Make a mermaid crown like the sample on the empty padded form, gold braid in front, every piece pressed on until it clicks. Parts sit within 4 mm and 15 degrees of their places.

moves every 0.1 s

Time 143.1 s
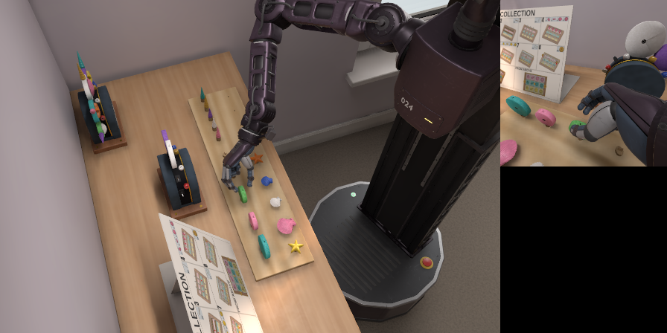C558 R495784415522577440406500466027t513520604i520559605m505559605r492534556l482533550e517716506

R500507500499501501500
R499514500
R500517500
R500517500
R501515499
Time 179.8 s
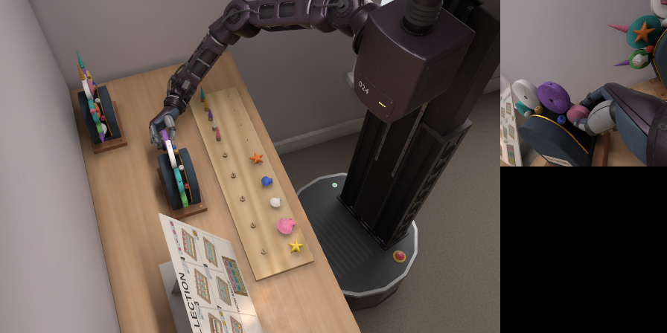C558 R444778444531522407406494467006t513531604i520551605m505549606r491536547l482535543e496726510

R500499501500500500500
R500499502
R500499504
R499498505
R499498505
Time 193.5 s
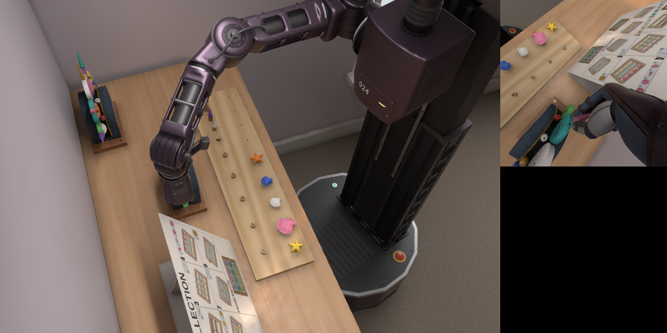C558 R460754398478577559525563427006t512526604i520544606m506545605r491536549l481535544e489686445

R500505504
R500503502
R501502502500500501500
R501502502
R501502502
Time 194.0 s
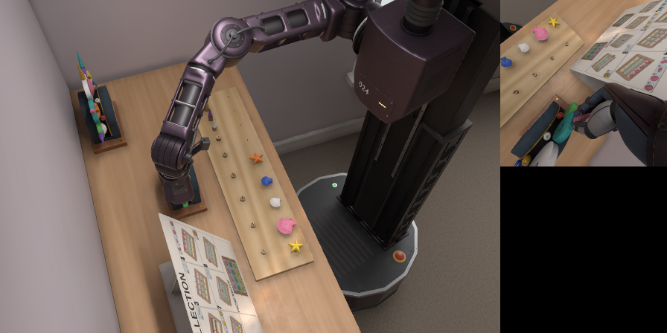C558 R459756399478577560524564427006t512526604i520544606m506545605r491536549l481535544e489687446

R501502502
hold
hold
hold
R501502502t503512497i498492497m499496498l501500500
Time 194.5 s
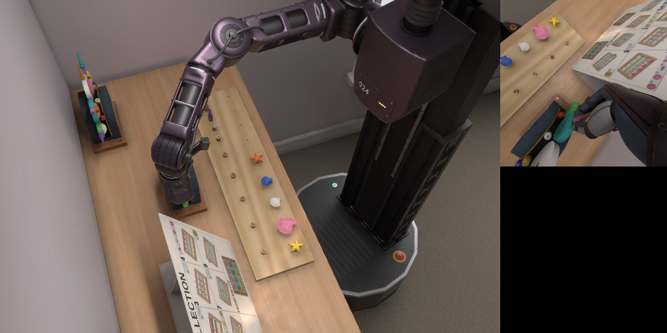C558 R459756400478577560525564427006t512526604i520544606m506545605r491536549l481535544e488687446

R500504504t503514496i498491497r500500499
R499506505m499495498l500500499
R500506506t503515495i497491496
R499508508t503517494i496491496m500495497
R498510509t504518494i496490496m500494497r500501499
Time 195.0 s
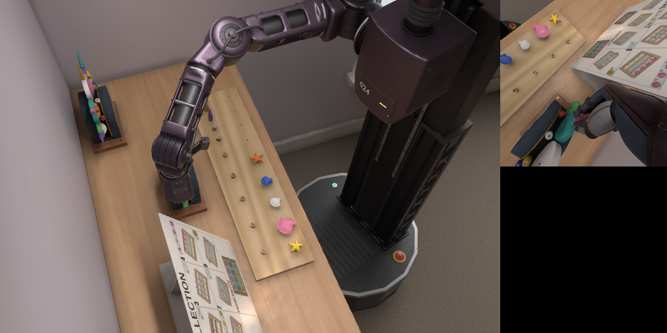C558 R458758401477577560524564427004t512527604i520542606m504544604r491536548l481535543e488688447

Rt504519493
Rt503519494m500493497
R499505504
R500501501
R501499500
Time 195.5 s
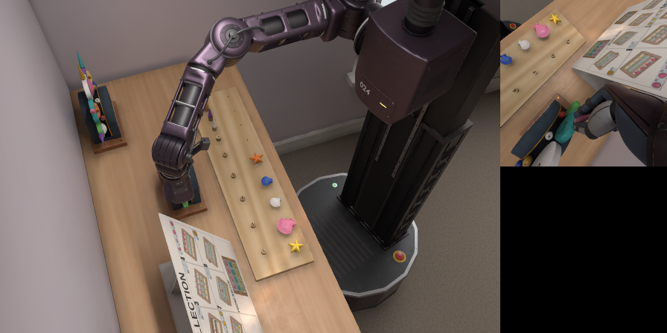C558 R459758401477576560524564428005t511526604i520542605m505544604r491537547l481535543e488688447

R501498500
R501498499
R502497499
Rt502512497i498491497m500494497
Rt502513496m500493496l501501500
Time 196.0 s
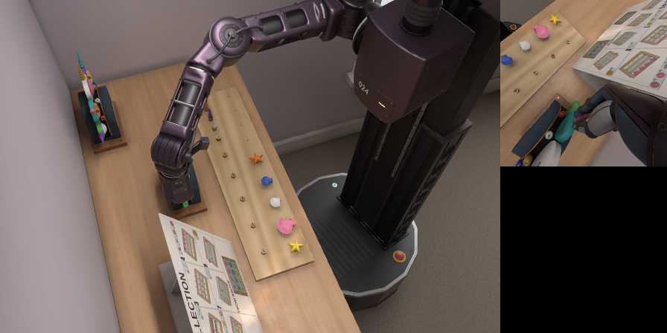C558 R459757401478577560525564428005t511527604i520543606m505545605r491537547l481535543e488688447

Rt502515495i497490496m499492496
Rt503517494i496490496m499491495
Rt502514496i497492497m499493496
Rt501505499i500497499m500498499
Rt500499500i501501500m501501500
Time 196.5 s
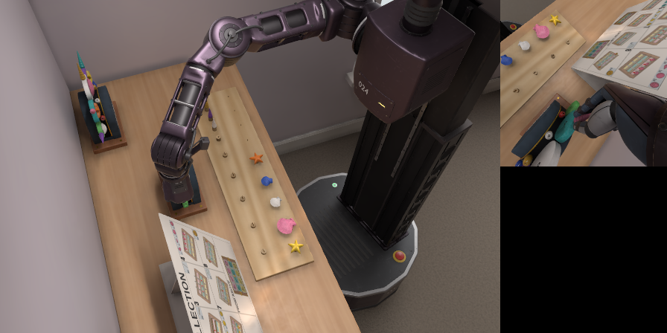C558 R459757401478577560525564427006t511526605i521542606m505546605r491537547l482535543e488688447

Rt500497500i500503501m501503500
Rt500495500i500506501m501505500
Rt501491499i500514499m500512499r500498502l500498502
Rt501496500i500516500m499509500r500499503l500499502
Rt501501500i500510498r500499504l501498505
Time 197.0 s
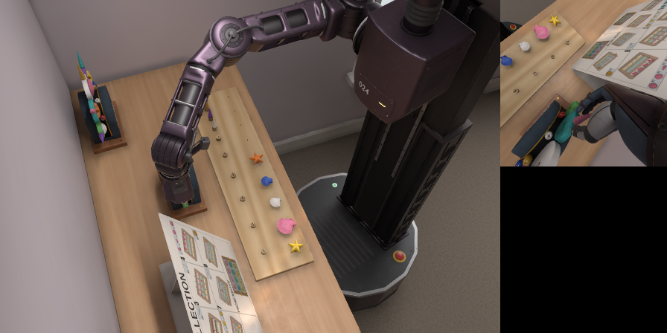C558 R459757400478577560525564427024t512519604i520553606m506556605r491535549l482534544e488687446

Rt501503500i500504499r500499503l500500503
Rr500498503l500500502
Ri500499500r500499503l500500501
R502498498r500500503l500500501
R502495496r500500502l500500501
R503492493r500500502l500500501
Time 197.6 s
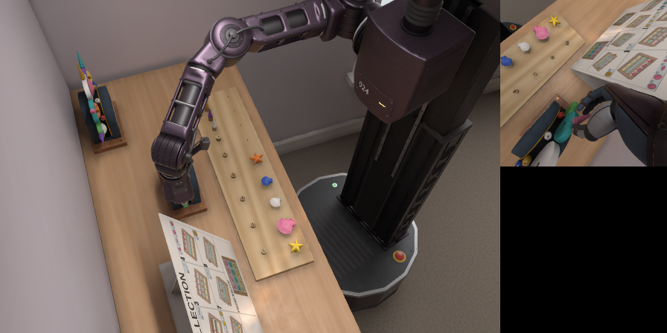C558 R459756400478577560525564427023t512522604i520557605m505557605r492534554l482534548e488687446

R505489491r500500501
R505487489
R505484489l501500501
R503478493498499499500
R500471500496498497500
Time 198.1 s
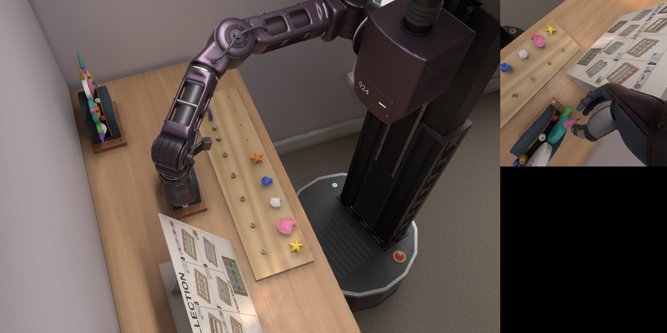C558 R460748395478577559525563427023t512522604i520557605m505557605r492534555l482533550e490684443

R494469517495498496500m500499500l500499501e494477522
R488471534493498495500e489475538
R485477545493499495500
R484485549493500495500
R485490549494501496500
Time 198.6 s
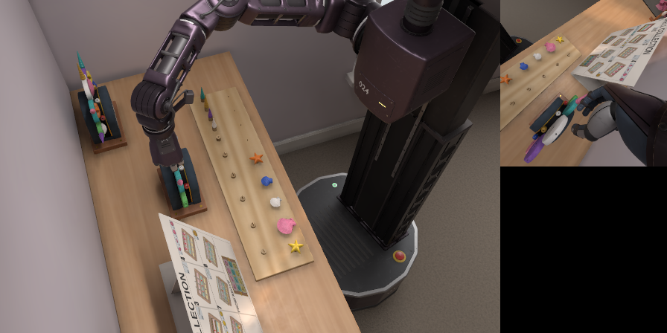C558 R454736412483586549532552421023t512522604i520557605m505556605r492534556l482533550e485675464

R487494549494502496500
R488498550493502496500
R489502551493503496500
R491507552493505496500
R494511548493505496500
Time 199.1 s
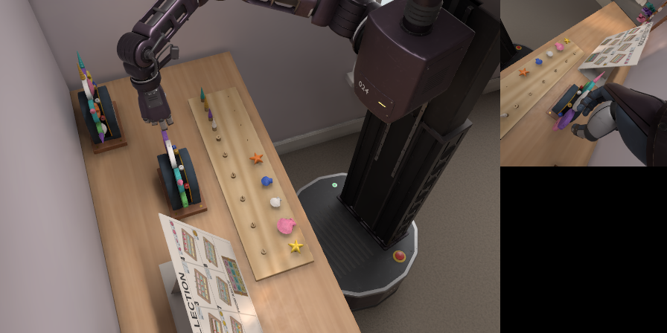C558 R447736439492592538531538413023t512522604i520557605m505556605r492534556l482533550e484677491

R498513539493505497500
R500512527495505499500
R502507513498503499500
R502502503
hold
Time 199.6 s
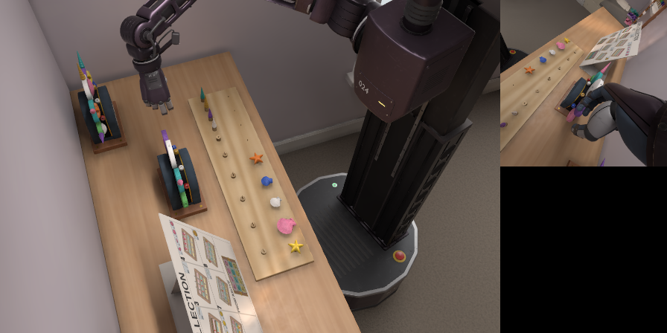C558 R447741451497595531527530409023t512522604i520557605m505556605r492534556l482533550e487682503

hold
B500500499
B500500490
B500500473
B500499455
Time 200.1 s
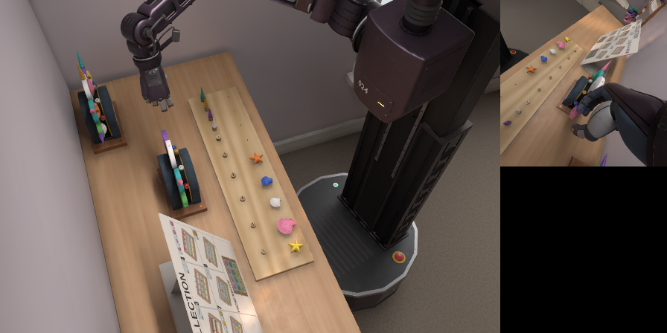C558 R447741454498595531525531408023t512522604i520557605m505556605r492534556l482533550e488682506

B500499443
B500499439
B500499444
B500499454
B500500471
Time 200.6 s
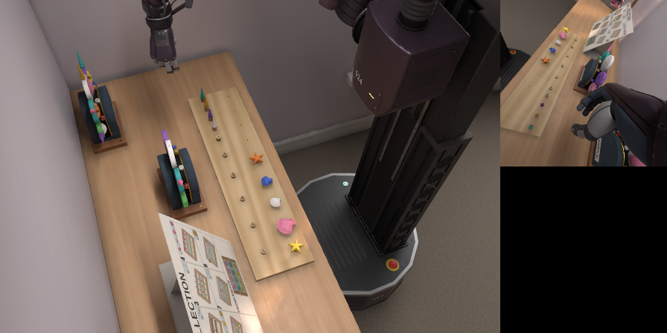C558 R450741488505595531504531405023t512522604i520557605m505556605r492534556l482533550e501682528

hold
hold
hold
hold
hold
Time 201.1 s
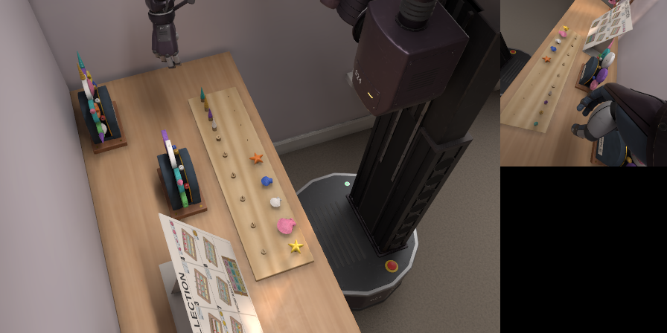C558 R451741490505595531502531405023t512522604i520557605m505556605r492534556l482533550e503682529

hold
hold
R505507507498502500500
R509516516495505501500
R514529521492510501500
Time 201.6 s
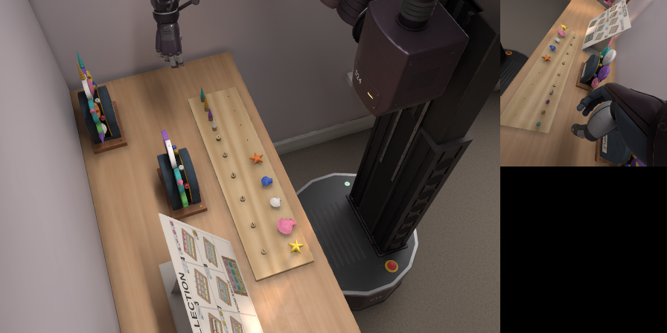C558 R453746494506596526497526403023t512522604i520557605m505556605r492534556l482533550e505684533

R519540520490513502500
R522547511490514503500
R522549502490515504500
R521550494491515505500
R519549491492514505500
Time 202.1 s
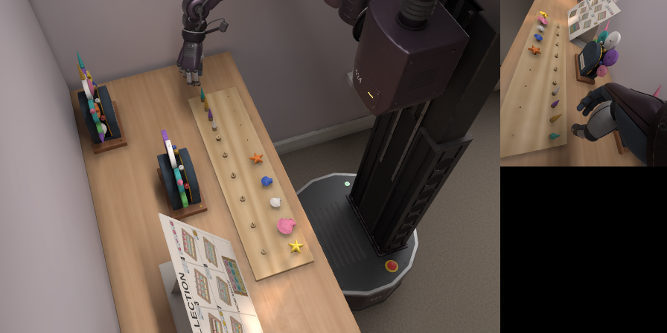C558 R464772497504600507470508405023t512522604i520557605m505556605r492534556l482533550e516695546

R514543490494512505500
R509534492495510504500
R505522495497507503500
R502513498498504502500
R501506498
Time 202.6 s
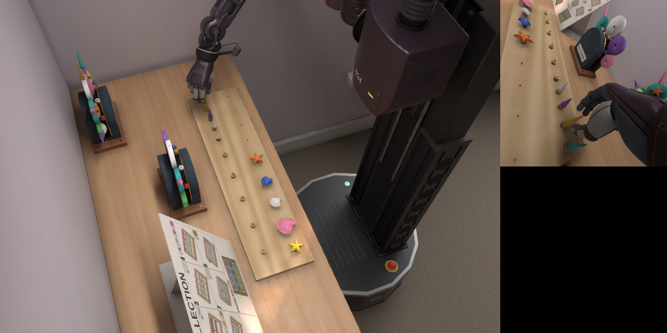C558 R467786494500600500457500410023t512522604i520557605m505556605r492534556l482533550e517701546

R501503498
hold
R501499499500501500500
hold
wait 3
R500499499
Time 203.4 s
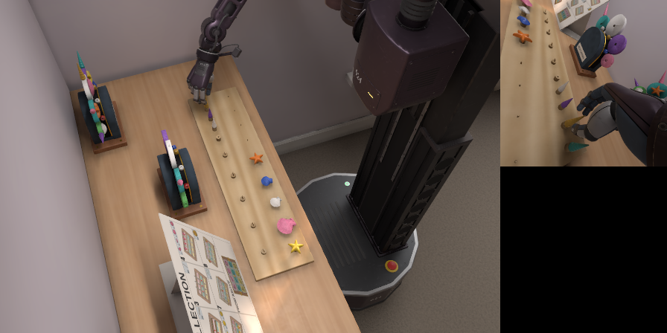C558 R467786494499600500457500410023t512522604i520557605m505556605r492534556l482533550e517701546

R499499499
hold
hold
hold
R501506499500499501500
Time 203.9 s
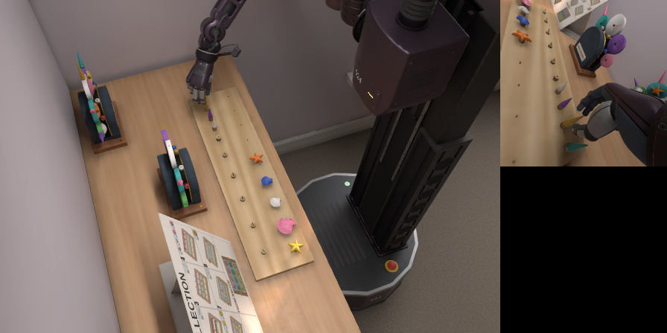C558 R466786494499600500457500410023t512522604i520557605m505556605r492534556l482533550e516701546

R501512499
R501515499
R500515499
R501513499
R501508500
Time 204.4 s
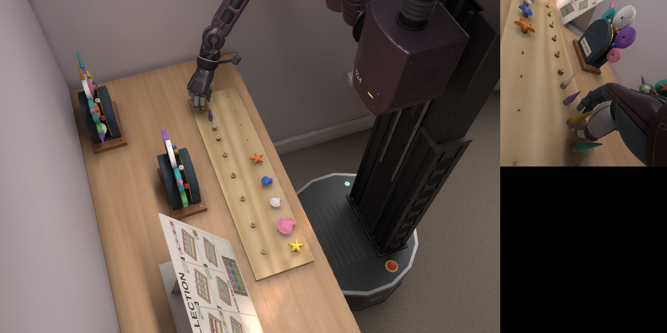C558 R466794494499600500457499410023t512522604i520557605m505556605r492534556l482533550e515705544

R501504500
R501503499
hold
hold
R500499499
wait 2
Rt500504500i500495500m500495500
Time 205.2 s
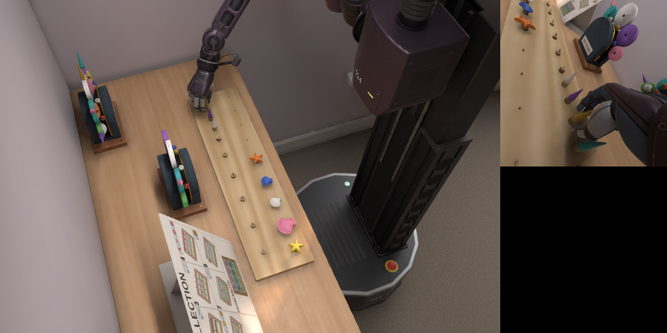C558 R466795494499600500457499410023t512522604i520557605m505556605r492534556l482533550e514707543

hold
Rt500504500i500495500m500495500
Rt500504500i500495500m500495500
Ri500495500m500495500
Rt500504500i500495500m500495500
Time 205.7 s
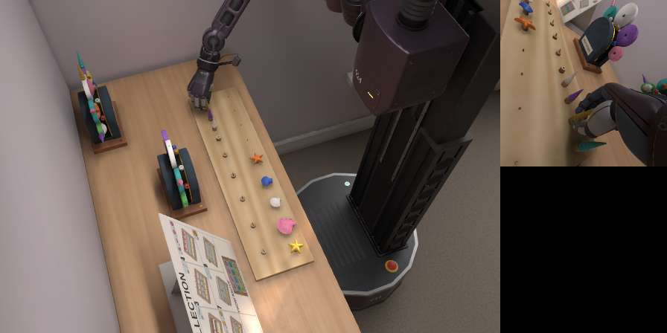C558 R466795494499600500457499410010t512527604i520549606m505548606r492534556l482533550e514707543

Rt500499500i499494500m500494500
Rt500501500i499498500m500496500
Rt501506498i499497498m500499498r500500499l500500499
Rt502512497i499496498m500499498r500500497l501500498
hold
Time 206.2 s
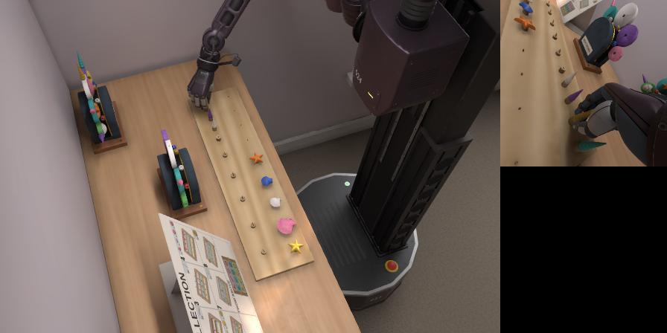C558 R466795494499600500457499410007t512526604i520547606m505545605r492534555l482533550e514707543

R501498499i499495498m500497499l501500498
R501496499t501506498i499495498m500498499r500500498l501500498
R501493499r500500498
R501491499r500500498l500500498
R501488499m500499500r500501498
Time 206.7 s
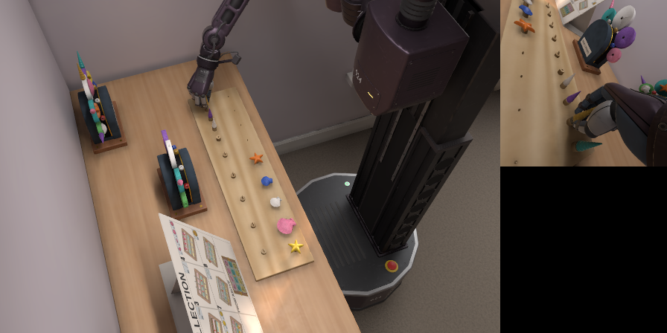C558 R466793494499600500457499410006t512528604i521548606m505545605r492534551l483533547e515705544

R500486498
R498480492
R495473484499499500500
R491468475497497500500
R490467468497496500500
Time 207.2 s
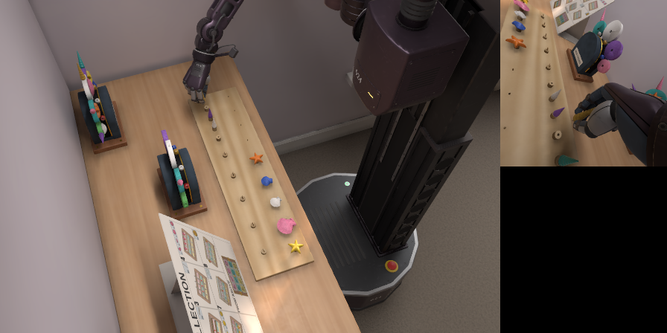C558 R465783490499600498458498409006t512528604i521548606m505545605r492534550l482533546e514699544

R489467463497495500500
R489467462497495501500
R490468461497495501500
R491470460497495500500
R491470460498496500500
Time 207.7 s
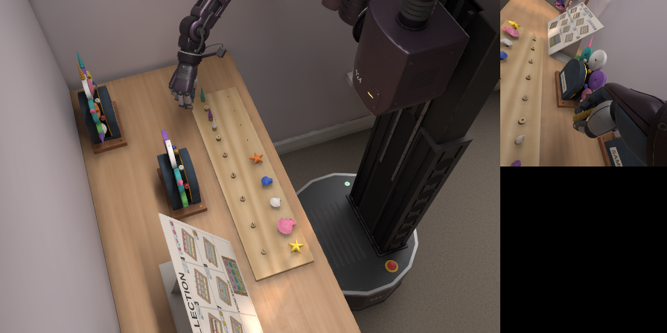C558 R458766470498600493467493406006t512528604i521548606m505545605r492534550l482533546e506694536

R491471460499496501500
R492471458499496501500
R493472458500497500500
R494473458500497500500
R494473457501497501500
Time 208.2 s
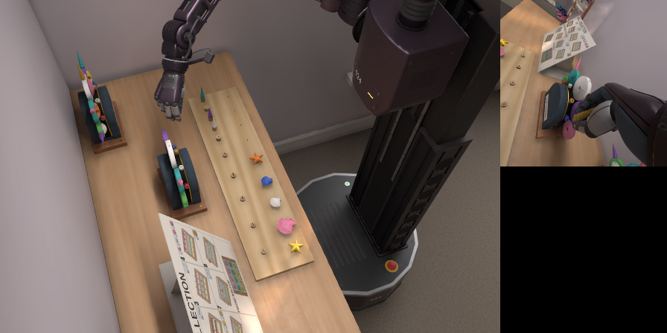C558 R453750446499600491474491404006t512528604i521548606m505545605r492534550l482533546e497687521

R495475456502497501500
R496477456502497500500e488484460
R497483461503497500500
R498489469503498500500
R500497481
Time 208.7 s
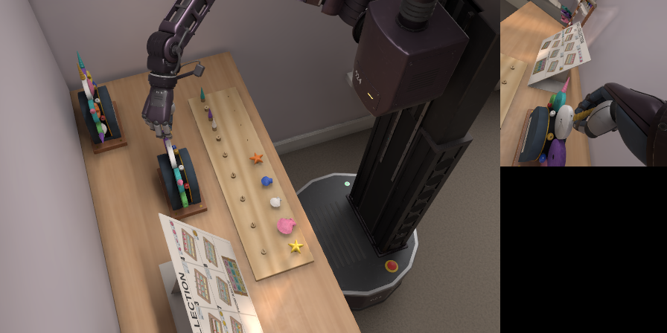C558 R451740427499600496479496402006t512528604i521548606m505545605r492534550l482533546e491680502

R501502490
R501503496500499501500
hold
R501500499
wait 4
R502500500
hold
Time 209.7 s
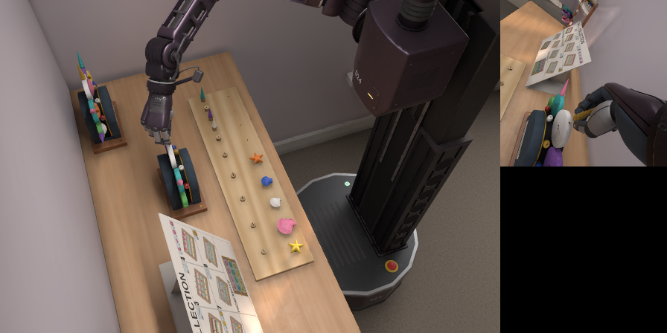C558 R450740423499600496480496402006t512528604i521548606m505545605r492534550l482533546e491680499

hold
hold
R501503500
R501506500
R501507500501500499500
R501505499
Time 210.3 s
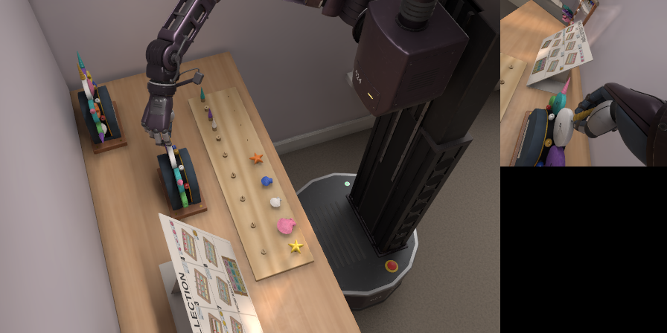C558 R450743423499600497480497402006t512528604i521548606m505545605r492534550l482533546e490681499

R501503499
R502502499
R502503500
hold
R501501500
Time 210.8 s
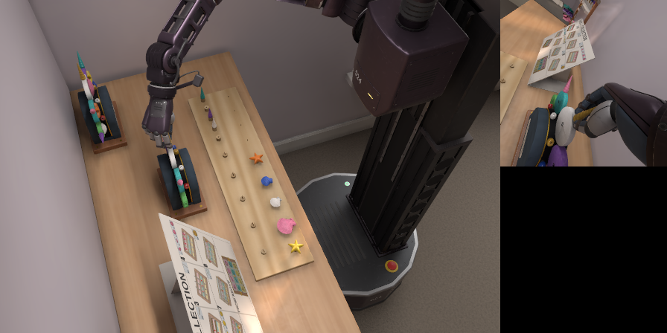C558 R450745423500600497480497402006t512528604i521548606m505545605r492534550l482533546e490682499

hold
hold
R502500499
Rt502508498i498493498r500501499l500501499
R502503499t503511497i498491497m500496498
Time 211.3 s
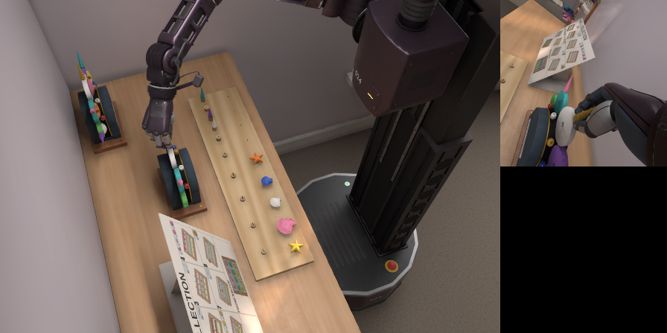C558 R450745423500600497480497402006t512528604i521548606m505545605r492535550l482533546e490683499

R501506500t503512497r500501498l500501499
R501508500l500501499
R502509500t503514495i497490496m499496498r500501498l500501499
R502512500t503515495i497489496m499495498l500501499
R502513500t504517494i497488495l500501499
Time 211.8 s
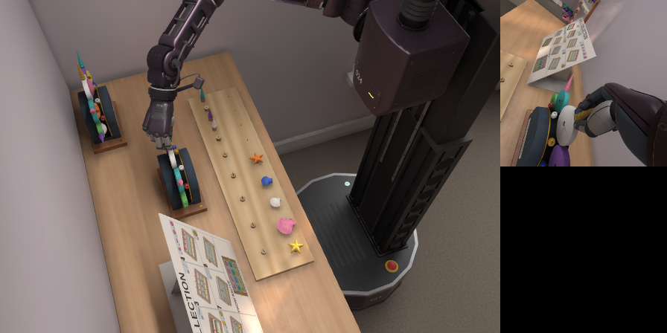C558 R450747423499600496480496402004t512529604i521547606m505543604r492536547l482535544e490684498

R502514500501500500500t503517494i497490496m500494497
R501513500i497490496
R501508500
R501503499
R501500499
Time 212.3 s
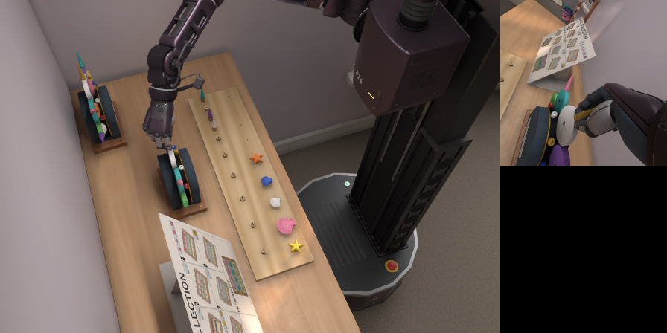C558 R450746423499600497479497402003t511530604i520548606m505543604r492536547l482535543e490684498

R502498500
R502497500
R502497499
R502497499t503513495i498490496m499495497
Rt503515495i498489496m499494497
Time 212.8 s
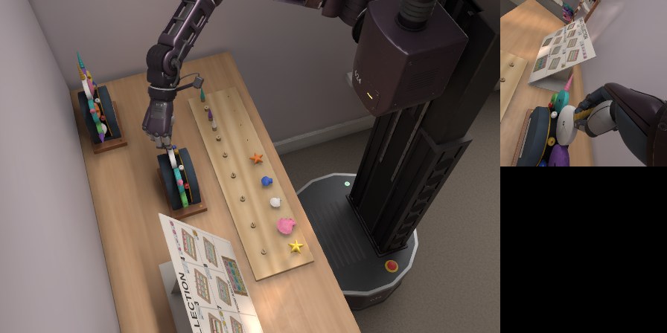C558 R450746423499600497480497402003t512530604i521548606m505543604r492536547l482535543e490683499

Rt503516494
Rt503517494i497488496
Rt502513496i497491497m500498499
Rt501504499i499497499m501500500
Rt500499500i500501500m500503501
Rt500497500i500503500m500505501
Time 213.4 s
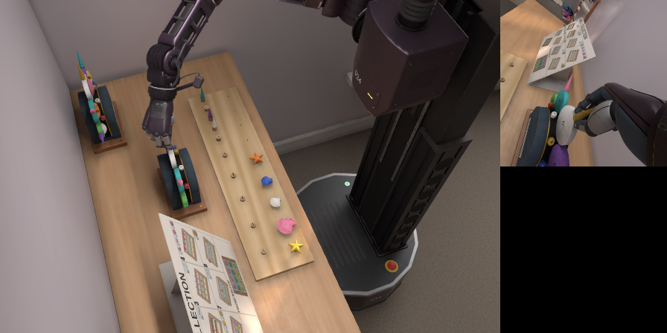C558 R450746423499600497480497402003t512529604i521549606m505541603r492536547l482535543e490683499

Rt500495499i500505499m499506500
Rt501491500i499509499m500515501r500498502l501498502
Rt501494500i499506499m500516501r500499503l500499502
Rt501497501i499503500m501512502r500498506l500498504
Rm501503501
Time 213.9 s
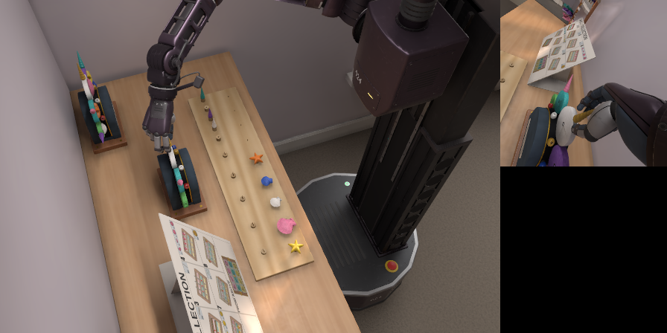C558 R450745423499600497480497402024t512521604i520557605m504558605r492535550l482534545e490683499

R501497500t500501500r500500502
R501493500r500500502l501500501
R502489499m500499500l501500501
R502487499l500500501
R501484499r500500502l500500501
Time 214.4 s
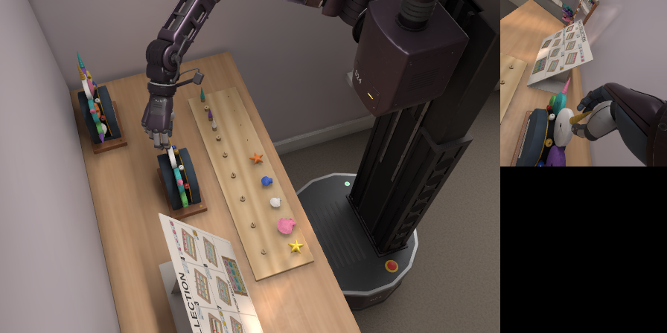C558 R450742423499600497480497402023t512522604i520557605m505557605r492534554l482533548e491681499

R501480500l500500502
R501473500500501500500
R500468503501503500500
R497473515502507500500
R495484528503510500500
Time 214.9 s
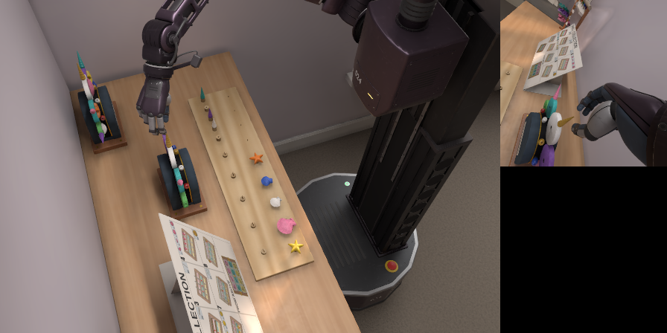C558 R450729424499600498477498403022t512522604i520557605m505557605r492534556l482533550e493673501

R496503537503510500500
R499520541502508500500
R502529542502506500500
R504530541501504500500
R506529541501503500500
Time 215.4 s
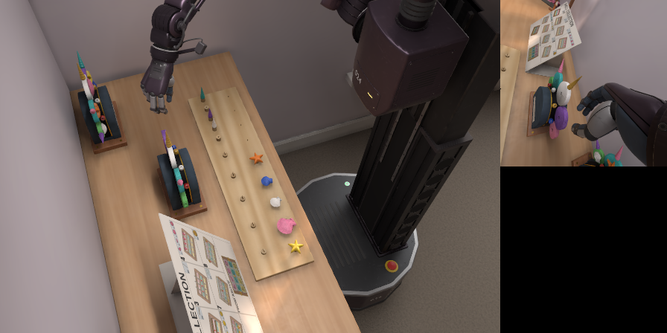C558 R449738447499600502462501408022t512522604i520557605m505557605r492534556l482533550e497674517

R508529542501503500500
R509528542
R511527543500502500500
R512526542e519522533
R512526542500501500500e521526532
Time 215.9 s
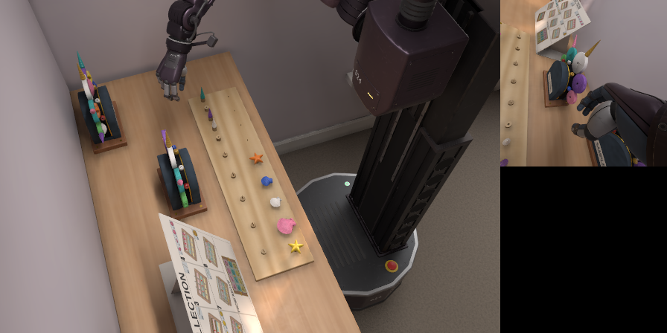C558 R453753470499600502458501409022t512522604i520557605m505557605r492534556l482533550e506684534

R512526542500501500500e523527530
R513527543
R514528542499501500500
R514529539
R514533536
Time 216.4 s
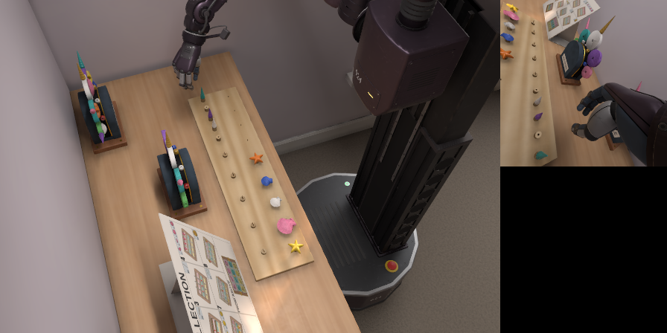C558 R460768493499600501457500410022t512522604i520557605m505557605r492534556l482533550e518695547

R512535531
R509534522500500501500
R505529513
R503521505
R502513501
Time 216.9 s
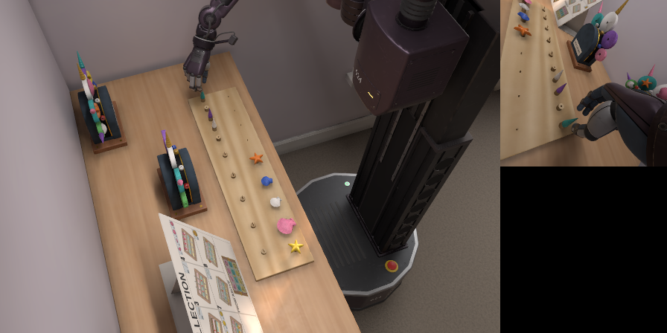C558 R464784504498600500456500410022t512522604i520557605m505557605r492534556l482533550e520701549

R501506499
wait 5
R500499499
hold
hold
hold
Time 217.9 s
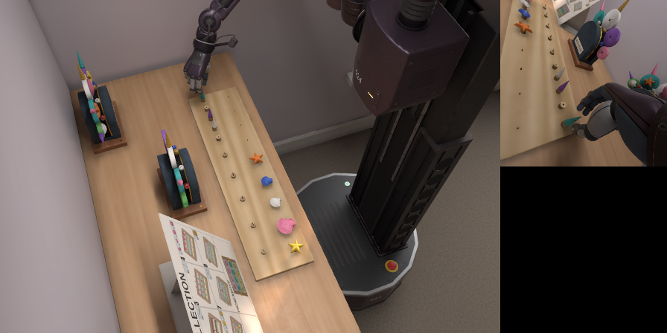C558 R464786504498600500457500410022t512522604i520557605m505557605r492534556l482533550e519701548

R500506498
R499513497500499499500
R499516498
R500515499
R501512499
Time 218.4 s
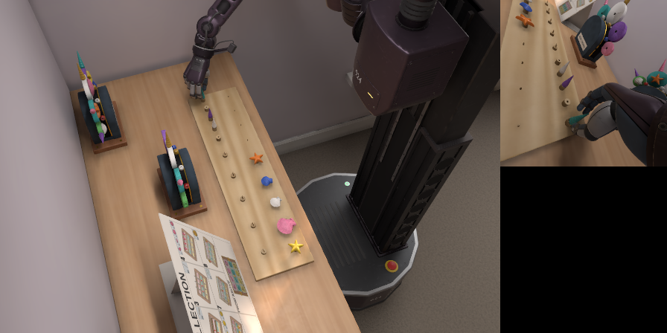C558 R463792503500600500457500410022t512522604i520557605m505557605r492534556l482533550e517705546

R501508499
R501505499
R500503499
hold
hold
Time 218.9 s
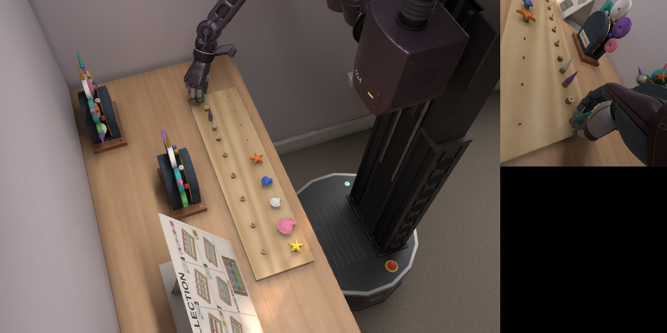C558 R463795503499600500457500410022t512522604i520557605m505557605r492534556l482533550e516707544

hold
Rt500504500i500494500m500495500
hold
Rt500504500i500494500m500495500
Rt500504500i500494500m500495500
Rt500504500i500494500m500495500
